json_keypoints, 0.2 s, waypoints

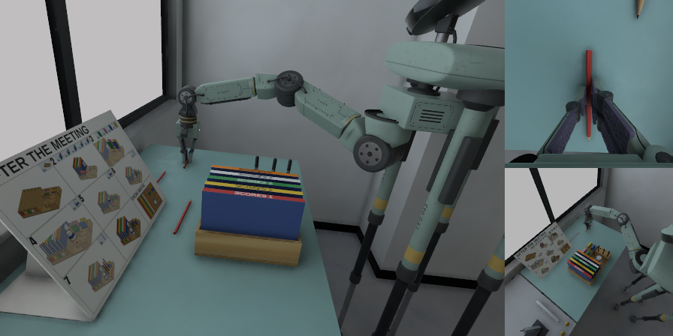R 844 -243 797, 0 0 -100, 100 4 0, 7. Base. Camera 585 822 1269, 0 -91 -41, -99 -5 10
{"arm": {"points": [844.7, -243.8, 917.4, 830.8, -244.1, 797.5, 858.1, -242.9, 797.4]}, "base": [0.0, 0.0, 0.000]}

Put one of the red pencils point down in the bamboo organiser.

{"arm": {"points": [841.8, -248.4, 937.5, 828.5, -239.5, 818.1, 848.5, -238.6, 817.6]}, "base": [-0.1, 0.1, 0.000]}
